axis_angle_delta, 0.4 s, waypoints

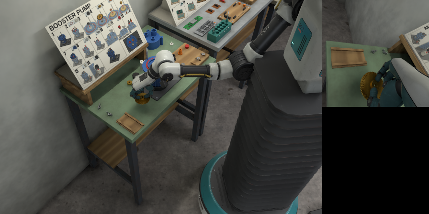R 576 -193 836, 0 0 -100, 100 6 0, 7, tips 18 31 106, 18 63 108, 7 45 63, -10 41 57, -22 41 51. Base. Camera 574 733 1898, -6 -63 -77, -100 9 0

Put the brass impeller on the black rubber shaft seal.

position: 1.6 -4.2 9.0; rotation: 0.01 -0.02 -1.00 8.0; gripper: 0.0; thumb: 0.0 0.9 -0.4; index: 0.2 -1.0 -0.5; middle: 0.0 0.0 0.0; ring: 0.0 0.1 -0.1; little: 0.1 -0.1 0.0
base: 0.0 0.0 0.0
